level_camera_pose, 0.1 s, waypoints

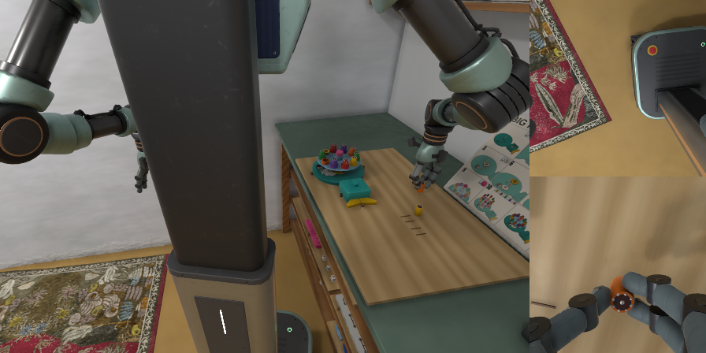R 472 529 750, 0 100 0, 90 0 44, 8, tips 0 -12 145, 12 12 147, -12 14 146. L -341 497 719, 0 100 0, 95 0 -32, 126, tips 0 75 145, 12 -74 147, -12 -74 147. Base. Camera 608, -2 54 84, 100 4 0
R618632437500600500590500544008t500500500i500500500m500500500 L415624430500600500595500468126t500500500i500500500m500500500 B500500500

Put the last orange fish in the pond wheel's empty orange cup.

R607629444501600500590500544000t500508497i500494498m500493498
